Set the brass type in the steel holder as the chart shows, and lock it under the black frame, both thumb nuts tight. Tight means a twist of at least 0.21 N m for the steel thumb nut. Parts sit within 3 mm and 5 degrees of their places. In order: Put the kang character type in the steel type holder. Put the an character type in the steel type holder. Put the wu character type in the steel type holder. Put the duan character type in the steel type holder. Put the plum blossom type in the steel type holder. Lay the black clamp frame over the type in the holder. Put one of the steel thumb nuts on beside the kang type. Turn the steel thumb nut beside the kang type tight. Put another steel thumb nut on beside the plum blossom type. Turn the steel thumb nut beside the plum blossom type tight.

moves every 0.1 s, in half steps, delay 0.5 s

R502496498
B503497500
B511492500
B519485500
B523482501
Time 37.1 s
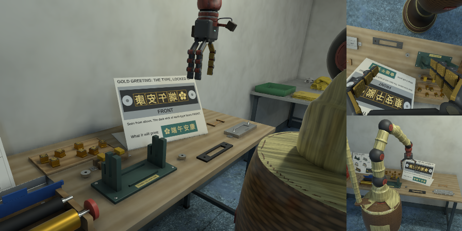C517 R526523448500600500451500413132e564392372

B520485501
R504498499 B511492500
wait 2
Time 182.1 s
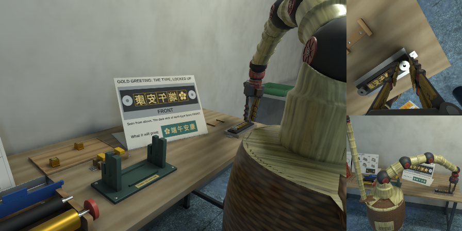C517 R609587548500600500598500519027e593466457

hold
hold
hold
hold
hold
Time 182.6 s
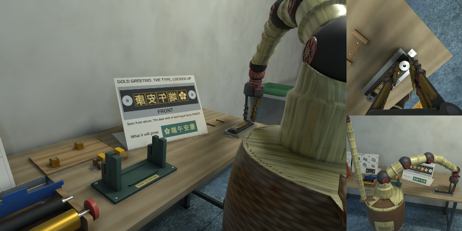C517 R609587548500600500600500506027e593466457

hold
R501496496500474500500
R501496496500432500500
R501496496500398500500
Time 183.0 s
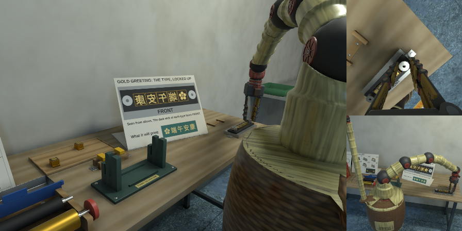C517 R609587548500600500600500506035e593466457

R500496498500386500500
R499496496500384500500
R499496496502386500500
R501494496502386500500
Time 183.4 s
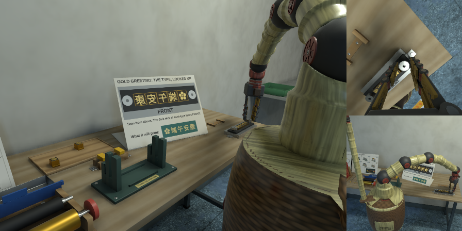C517 R609587548500600500599500513035e593465457

R501494496500384500500
R501496496500384500500
R499498496500386500500
R500496498500386500500
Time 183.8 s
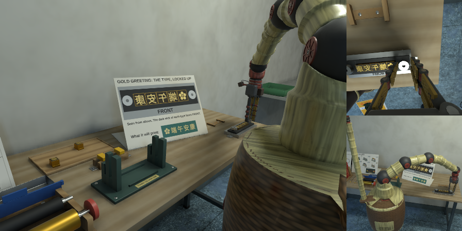C517 R609587548500600500555500584035e593465457

R500496498500384500500
R501496496502384500500
R501496496502384500500
R501494496500386500500
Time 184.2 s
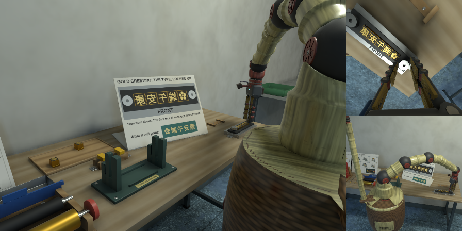C517 R609587548500600500476500597035e593465457

R499496496500386500500
R500496498500386500500
R500496498500384500500
R501496496502384500500
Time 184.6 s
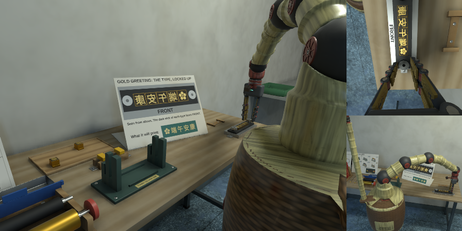C517 R609587548500600500412500548035e593465457

R501496496502384500500
R501494496502386500500
R499496496500386500500
R499496496500384500500
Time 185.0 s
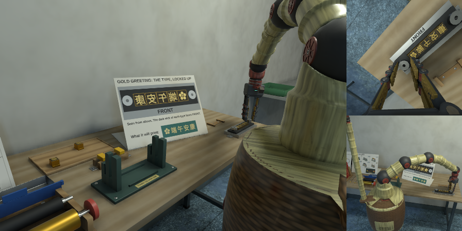C517 R609587548500600500402500479035e593465457

R500496498500384500500
R500496498502386500500
R501496496502386500500
R501496496500384500500
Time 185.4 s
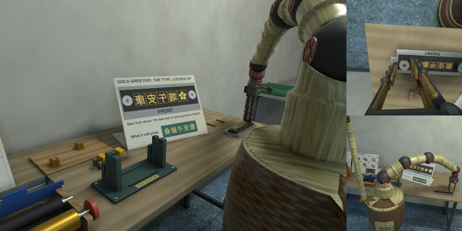C517 R609586548500600500449500414035e593465457

R501494496500384500500
R499496496500410500500
R499496496502454500500
hold
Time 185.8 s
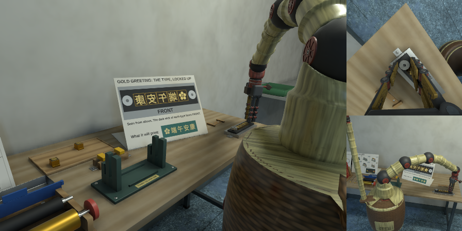C517 R609587548500600500538500407035e593465457

hold
R502494498500500500479
hold
hold
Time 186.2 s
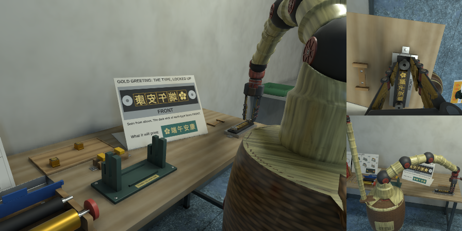C517 R609586548500600500589500454035e592465457

hold
hold
hold
hold
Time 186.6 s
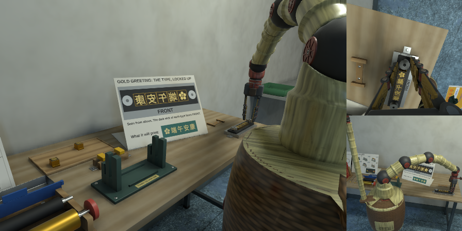C517 R609586548500600500590500456035e592465457

hold
hold
hold
R499496496500524502500
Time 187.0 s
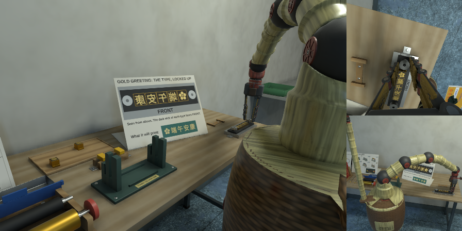C517 R609586548500600500590500456028e592465457

R499496496500568502500
R499496496500602500500
R501496496500614500500
R501496496500616502500
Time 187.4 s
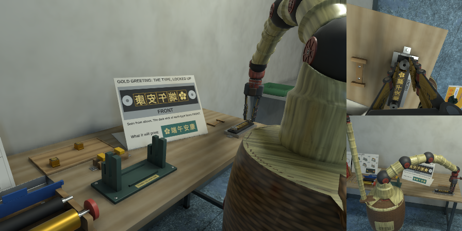C517 R609586548500600500590500456027e592465457

R501496496498616502500
R501496496498614500500
R501498494498614500500
R499498494498616500500
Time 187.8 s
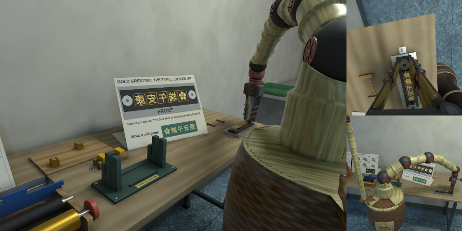C517 R609586548500600500548500412027e592464457

R499498494498616500500
R499498494498616502500
R499496494498616502500
R499496494498616502500
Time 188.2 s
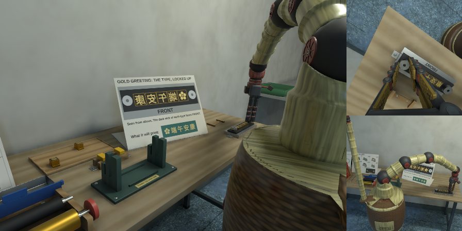C517 R609586548500600500469500405027e593465457

R499496494498614502500
R499496494498614502500
R497496495498616502500
R497498495498616502500
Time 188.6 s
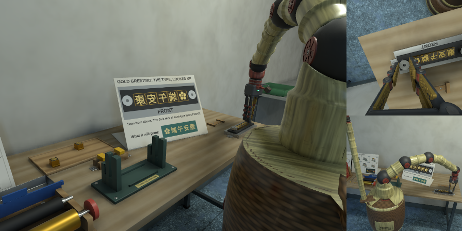C517 R609586548500600501413501450027e592465457

R497498495500616502500
R497498495500614502500
R497498495500614502500
R497498496500616502500
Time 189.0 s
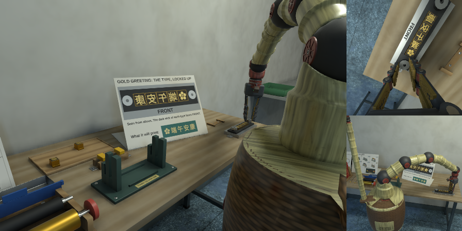C517 R609587548501600500404501529027e592465457

R497496496500616502500
R497496496500616502500
R497496496500616502500
R497496496500616502500
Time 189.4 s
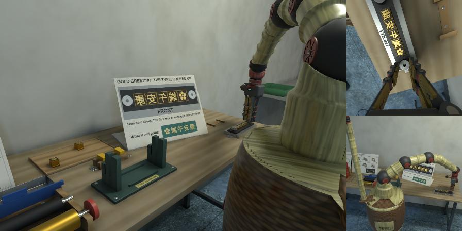C517 R610587548501600500465500594027e592465457

R497496496500614502500
R498496498500614502500
R498496498500616502500
R498496498500592500500
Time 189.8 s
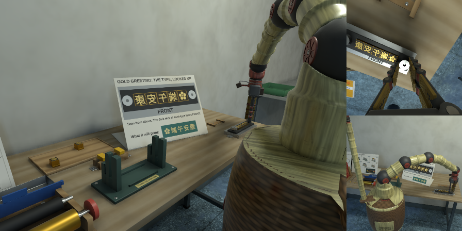C517 R609587548500600500546500589027e592465457

R500496498500546500500
R500496498500512502500
hold
hold
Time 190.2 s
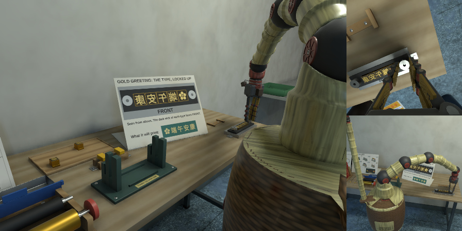C517 R609587548500600500593500537027e593465457

R500496498500500502510
R500496498500500500508
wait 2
R499496496500500502500
R501496496
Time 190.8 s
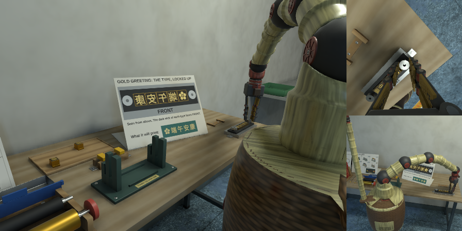C517 R609587548500600500600500507027e593465457

R501496496500476500500
R502496498502432500500
R500496498502398500500
R501496496500386500500
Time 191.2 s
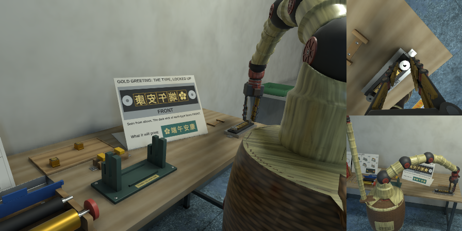C517 R609587548500600500600500507035e592465457

R501496496500384500500
R501496496500384500500
R501494496500386500500
R499496496500386500500
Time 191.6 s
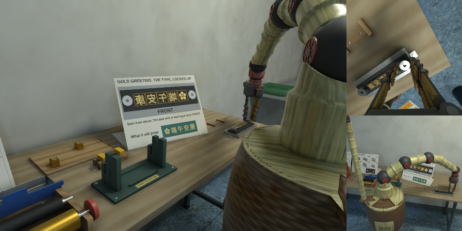C517 R609587548500600500593500536035e592465457

R500496498500384502500
R500496498500384502500
R502496498502384500500
R501496496502386500500
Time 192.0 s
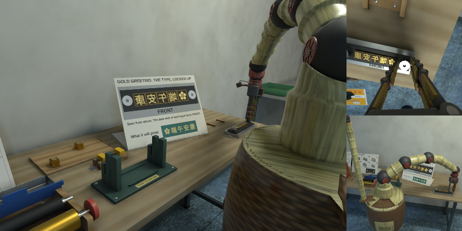C517 R609587548500600500527500596035e592465457

R501496496502386500500
R501496496500384500500
R501496496500384500500
R500496498500386500500
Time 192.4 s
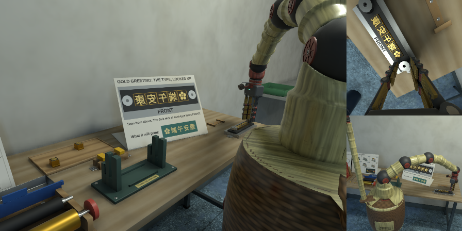C517 R609587548500600500457500590035e593465457

R500496498502386500500
R501496496502384500500
R501496496502384500500
R501496496500384500500
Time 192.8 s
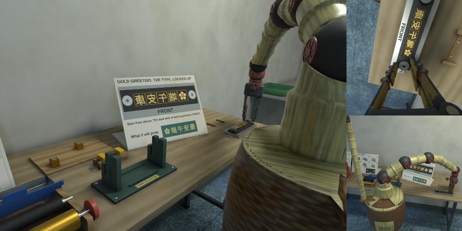C517 R609587547500600500402500519035e593465457

R500496498500386500500
R500496498502386500500
R499496496502384500500
R501494496502384500500
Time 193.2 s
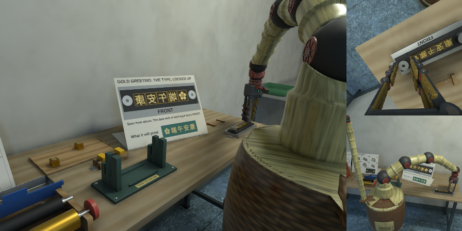C517 R609587547500600500419500441035e593465457

R501496496500386500500
R502496498500386500500
R500496498502384500500
R499496496502384500500
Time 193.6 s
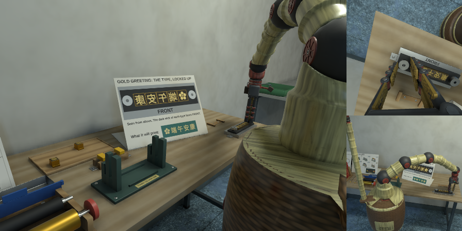C517 R609587548500600500478500403035e593465457

R501496496500410500500
R501496496500454500500
hold
hold
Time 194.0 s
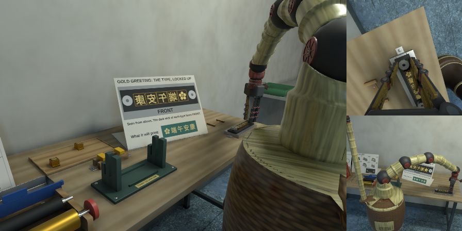C517 R609587548500600500556500417035e593465457

R500496498500500500479
hold
hold
R501496496
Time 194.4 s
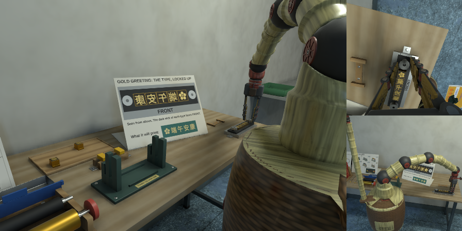C517 R609587547500600500590500456035e592465457

hold
hold
hold
hold
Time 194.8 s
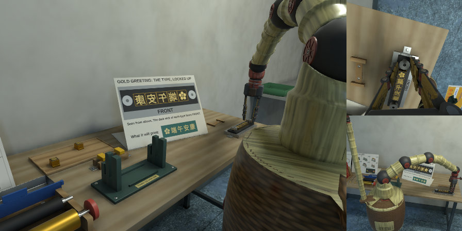C517 R609587548500600500590500456035e592465457

hold
hold
R500496498500524500500
R500496498500568500500
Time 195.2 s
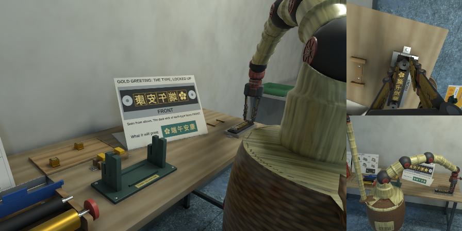C517 R609587547500600500590500456028e592465457

R499496496500602500500
R501496496500614500500
R501496496500616500500
R501496496500616500500
